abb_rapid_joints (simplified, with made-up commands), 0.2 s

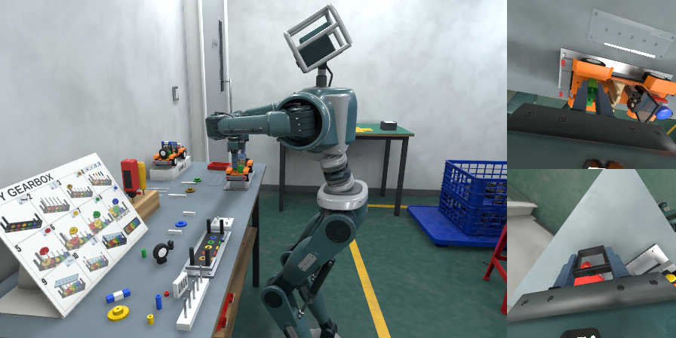R joints 87 52 -99 66 -87 78 -57, 548 -414 875, 1 0 -100, -94 34 -1, 51. L joints 84 -4 -92 76 -96 87 95, 430 -103 898, 1 0 -100, 25 -97 0, 15. Torso joints 381. Base. Camera -194 1233 1298, 36 -89 -27, -93 -37 -1
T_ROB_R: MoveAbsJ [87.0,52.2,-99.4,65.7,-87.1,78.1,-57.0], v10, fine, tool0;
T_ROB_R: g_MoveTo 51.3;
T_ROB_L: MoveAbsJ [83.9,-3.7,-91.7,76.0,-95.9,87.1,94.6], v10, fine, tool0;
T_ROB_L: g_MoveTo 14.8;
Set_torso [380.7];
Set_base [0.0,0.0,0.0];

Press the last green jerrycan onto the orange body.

T_ROB_R: g_MoveTo 41.3;
T_ROB_L: MoveAbsJ [83.3,-3.7,-92.3,75.9,-96.4,86.3,94.5], v40, fine, tool0;
T_ROB_L: g_MoveTo 0.0;
Set_base [0.0,-0.2,0.0];
